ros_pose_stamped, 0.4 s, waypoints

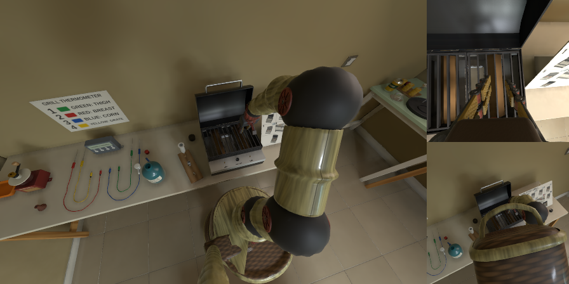R 512 -193 223, 29 -12 -95, -8 -99 10, 36. Base. Camera 41 169 949, 51 -17 -85, -31 -95 0
pose: {position: {x: 0.5117, y: -0.1925, z: 0.2229}, orientation: {x: 0.986, y: -0.033, z: 0.151, w: 0.057}}
gripper: {position: 0.0361}
base: {forward: 0.0000, left: 0.0000, turn_left: 0.000}

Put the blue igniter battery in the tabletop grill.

pose: {position: {x: 0.5097, y: -0.1923, z: 0.2244}, orientation: {x: 0.986, y: -0.033, z: 0.150, w: 0.056}}
gripper: {position: 0.0360}
